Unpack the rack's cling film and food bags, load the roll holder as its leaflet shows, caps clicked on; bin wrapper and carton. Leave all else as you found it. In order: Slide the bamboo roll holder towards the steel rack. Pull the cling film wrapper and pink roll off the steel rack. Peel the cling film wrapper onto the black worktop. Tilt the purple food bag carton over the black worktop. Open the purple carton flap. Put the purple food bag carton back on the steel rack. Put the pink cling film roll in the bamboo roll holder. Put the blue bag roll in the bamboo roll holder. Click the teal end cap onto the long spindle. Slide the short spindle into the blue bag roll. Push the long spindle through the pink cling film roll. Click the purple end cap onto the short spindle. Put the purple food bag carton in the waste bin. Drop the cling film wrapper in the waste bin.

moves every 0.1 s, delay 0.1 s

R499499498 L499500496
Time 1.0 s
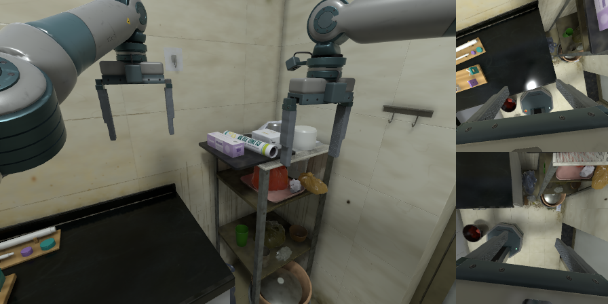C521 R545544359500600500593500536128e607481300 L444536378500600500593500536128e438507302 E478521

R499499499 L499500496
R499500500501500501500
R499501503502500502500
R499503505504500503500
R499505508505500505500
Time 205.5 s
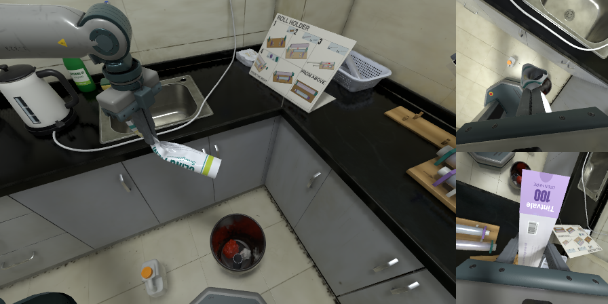C549 R624551355480591537450458576057e658522254 L447598348499600503546498589003e367524319 E506549

R499523499e499525502 L499524499e501526501
R499524499e499525502 L499525499e501526501
R499524499e499525502 L499525499e501526501
R499522499e499524502 L499523499e501525500
R499516499e498520503 L499516499e501521500
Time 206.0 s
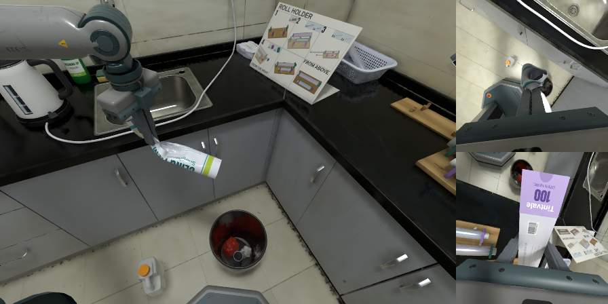C549 R624551355479591537450458576057e658521254 L447598349499600503546498589003e367524319 E506549

hold
hold
hold
hold
hold
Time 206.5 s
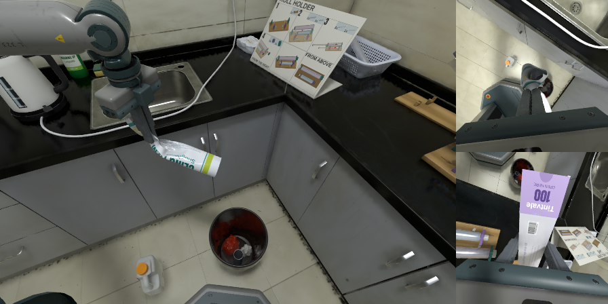C549 R624549355479590537450458576057e658521254 L447596349499600503546498589003e367523318 E506549

hold
E498505
E493524
E486551
E481572
E481573
E487552
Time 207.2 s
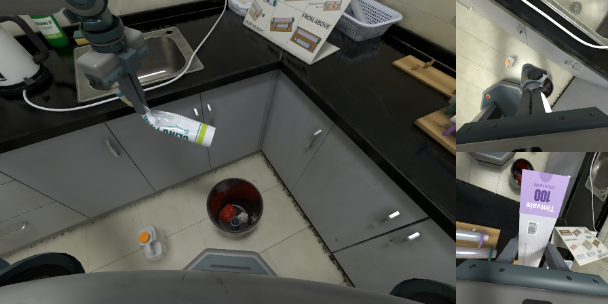C558 R618547364478591536447458573057e656518264 L441593349499600503542498591003e363521315 E503558

hold
hold
hold
hold
hold
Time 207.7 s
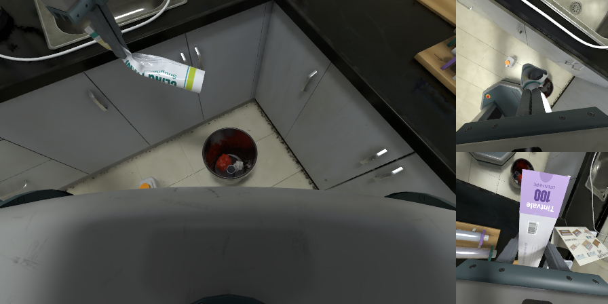C569 R612544373476591535444458571057e655515275 L436591349499600503538498593003e360518312 E500569

hold
L507520501500502504500
L514541503501503509500
L519557505501504512500
L521561506502505512500e544520544
L522561507502505511500e546523542
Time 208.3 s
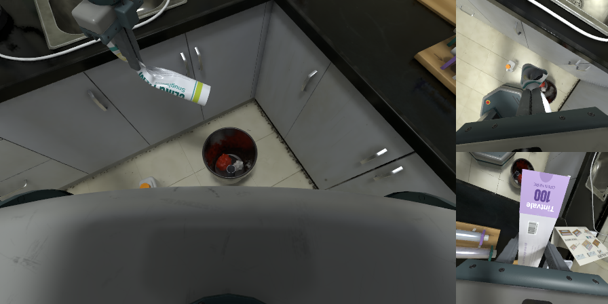C569 R612544373476591535443458571057e655515275 L441604351489599503541501591003e367521320 E500569

L522560507503505510500e549527540
L523560507503505509500e547530536
L523560507503506508500
L523561508504506508500
L524560508504506508500
